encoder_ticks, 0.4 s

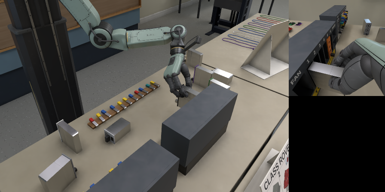R joints -46 25 73 -49 -98 138, 619 283 159, 59 5 -81, 6 -100 -2, 21, tips 19 35 149, 30 75 151, 8 75 149, -14 52 67. Torso joints 767. Base. Camera 1099 -402 754, -59 54 -60, 68 73 0
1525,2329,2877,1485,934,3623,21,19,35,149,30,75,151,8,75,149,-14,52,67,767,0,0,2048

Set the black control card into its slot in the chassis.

1533,2343,2858,1485,945,3623,6,23,65,138,28,57,144,7,62,144,-14,52,67,767,0,0,2048
